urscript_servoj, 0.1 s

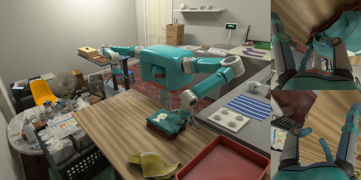R joints 75 71 -62 133 97 -91 3, 334 -241 146, 0 -1 -100, 26 97 -1, 30, tips 0 -22 124, 90 0 114, 0 21 123, -96 0 109. L joints 88 101 -106 112 -61 73 24, 309 441 92, -23 -26 -94, 96 11 -27, 29, tips 0 21 123, 93 0 112, 0 -21 123, -93 0 111. Torso joints 473. Base. Camera 1027 943 760, -53 -71 -46, -78 62 -7
servoj([1.3157, 1.2387, -1.0893, 2.3130, 1.6965, -1.5840, 0.0493]) # right
rq_move(195) # right
set_thumb([0.000, -0.022, 0.124]) # right
set_index([0.090, 0.000, 0.114]) # right
set_middle([0.000, 0.021, 0.123]) # right
set_ring([-0.096, 0.000, 0.109]) # right
servoj([1.5442, 1.7649, -1.8563, 1.9520, -1.0614, 1.2724, 0.4212]) # left
rq_move(196) # left
set_thumb([0.000, 0.021, 0.123]) # left
set_index([0.093, 0.000, 0.112]) # left
set_middle([0.000, -0.021, 0.123]) # left
set_ring([-0.093, 0.000, 0.111]) # left
set_torso([0.473])
set_base([0.000, 0.000, 0.0000])

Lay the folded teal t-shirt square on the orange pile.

set_index([0.095, 0.000, 0.110]) # right
set_middle([0.000, 0.022, 0.124]) # right
servoj([1.5245, 1.7422, -1.8609, 1.9231, -1.0176, 1.2710, 0.3977]) # left
rq_move(195) # left
set_thumb([0.000, 0.022, 0.123]) # left
set_index([0.096, 0.000, 0.108]) # left
set_middle([0.000, -0.022, 0.123]) # left
set_ring([-0.097, 0.000, 0.108]) # left
set_base([0.000, 0.000, -0.0001])
